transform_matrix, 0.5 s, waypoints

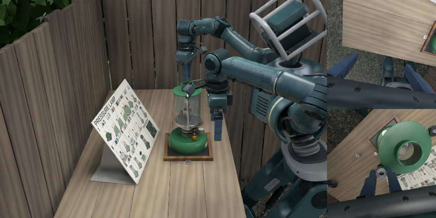R 394 -189 309, 0 0 -100, 43 90 0, 25. L 314 273 332, 0 0 -100, 0 -100 0, 110. Base. Camera 413 1234 881, 5 -89 -45, -100 -4 -4
right matrix: -0.902 0.432 -0.001 0.394 0.432 0.902 0.004 -0.189 0.002 0.003 -1.000 0.309; gripper: 0.025
left matrix: 1.000 0.000 0.000 0.314 0.000 -1.000 0.000 0.273 0.000 0.000 -1.000 0.332; gripper: 0.110
base: 0.000 0.000 0.000

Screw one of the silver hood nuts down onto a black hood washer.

right matrix: -0.902 0.432 -0.001 0.394 0.432 0.902 0.003 -0.189 0.002 0.003 -1.000 0.304; gripper: 0.013
